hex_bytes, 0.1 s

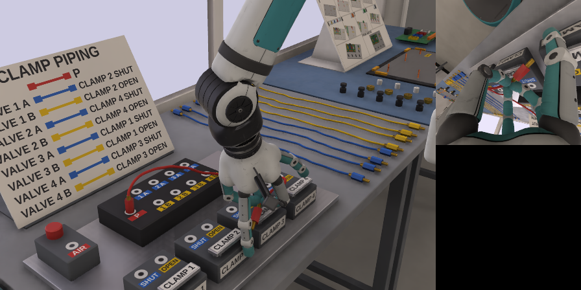R 74 476 723, 26 91 32, -78 0 63, 0, tips 0 -6 133, 89 -29 145, 5 7 133, -6 7 134, -88 -29 145. Base. Camera 558, 0 45 89, 100 1 0

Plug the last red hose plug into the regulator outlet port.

823824801800800800FFF800800800800800800800800800800800800800800800800800800
